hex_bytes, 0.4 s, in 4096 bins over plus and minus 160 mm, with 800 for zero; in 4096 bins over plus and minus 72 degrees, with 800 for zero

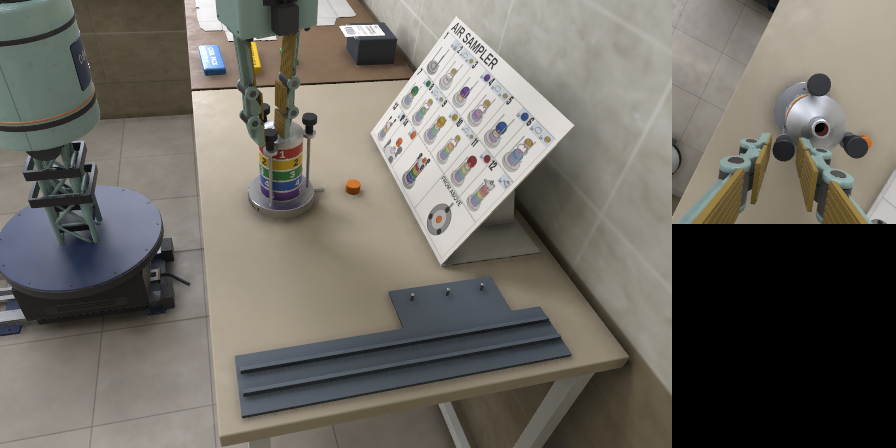R -77 443 730, 0 100 0, 83 0 55, 32. Base. Camera 632, 4 66 75, 100 -7 0

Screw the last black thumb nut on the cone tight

8008008007FF803433D13800800800
